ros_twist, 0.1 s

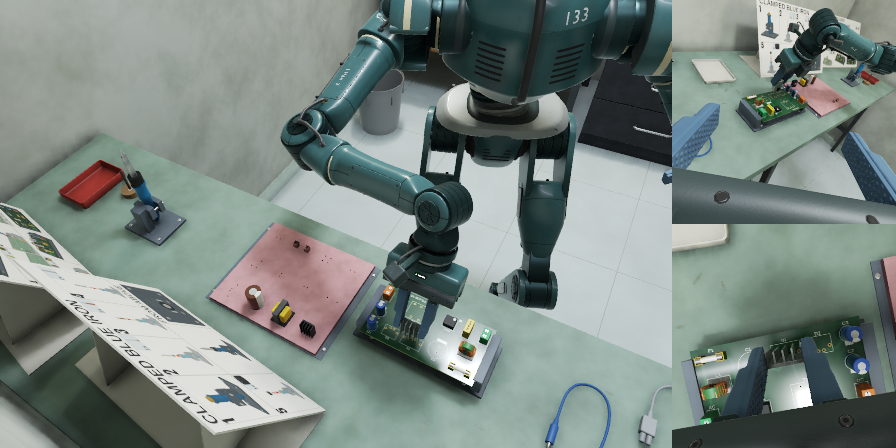R 569 -154 879, 34 -14 -93, -34 -94 2, 31. L 424 218 1039, 37 -90 -24, -91 -40 10, 110. Base. Camera 970 -136 1562, -64 -19 -74, -20 98 -8

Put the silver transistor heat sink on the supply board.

right_twist: {linear: {x: -0.002, y: 0.005, z: -0.031}, angular: {x: 0.00, y: 0.00, z: 0.00}}
right_gripper: {position: 0.000}
left_twist: {linear: {x: 0.000, y: 0.000, z: 0.000}, angular: {x: 0.00, y: 0.00, z: 0.00}}
left_gripper: {position: 0.110}
cmd_vel: {linear: {x: 0.000, y: 0.000}, angular: {z: 0.00}}
